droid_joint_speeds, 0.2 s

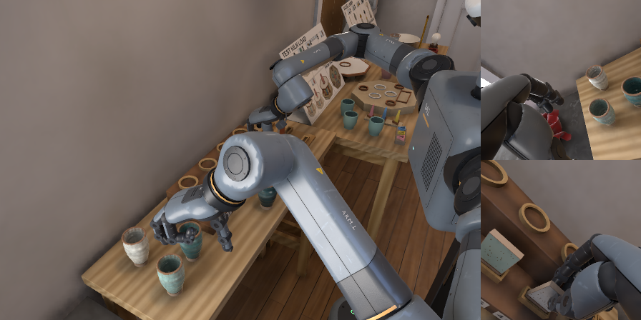R joints 63 77 -60 119 -129 85 -106, 523 -222 99, -1 -16 -99, 95 -31 4, 8, tips 16 34 124, 25 58 125, 6 58 125, -14 43 56. L joints 28 74 -4 123 68 -88 37, 550 317 250, -1 0 -100, -100 6 1, 90, tips 17 6 124, 28 -100 125, 6 -101 125, -13 -40 67. Torso joints 596. Camera 386 708 723, 17 -78 -60, -98 -20 -2

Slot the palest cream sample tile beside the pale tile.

[0.11, 0.11, 0.11, 0.02, 0.20, 0.08, -0.11, 0.79, 0.002, -0.031, -0.002, 0.005, 0.035, -0.003, 0.000, 0.035, 0.000, -0.001, -0.003, 0.016, 0.24, -0.31, -0.71, -0.27, -0.46, 0.35, -0.03, 0.12, 0.000, 0.000, 0.000, 0.000, 0.013, 0.004, 0.000, 0.007, 0.002, 0.000, 0.000, 0.000, 0.000]
